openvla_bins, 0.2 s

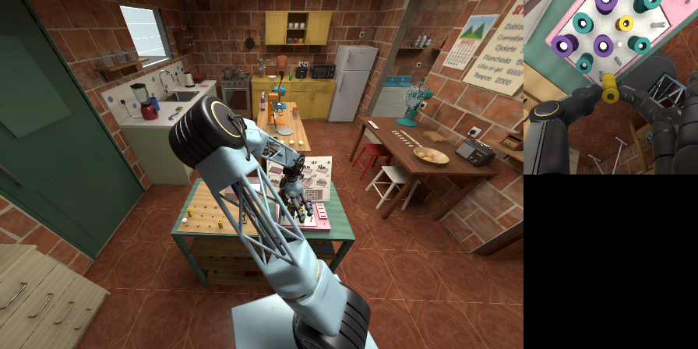R 147 159 917, 6 79 60, 68 41 -61, 18, tips 0 -22 175, 30 108 170, 0 19 177, -30 99 175. Base. Head -15 41. Camera 1766, 0 -76 -65

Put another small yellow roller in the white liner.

145 131 127 128 128 128 5 128 128 128 128 128 128 128 128 128 128 128 128 128 128 128 128 128
